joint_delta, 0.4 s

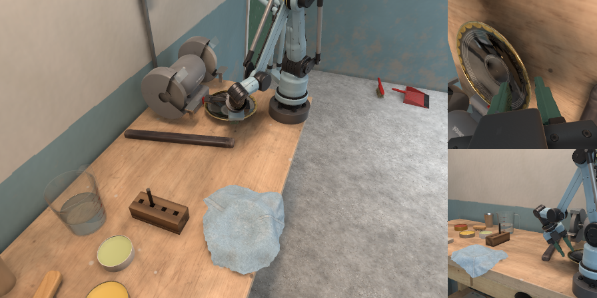R joints -23 18 148 -27 113 -143, 242 4 60, -20 -54 -82, 28 76 -58, 36. Camera 616 798 713, -28 -67 -68, -92 39 -1

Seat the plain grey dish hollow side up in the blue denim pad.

R523562591493488478500
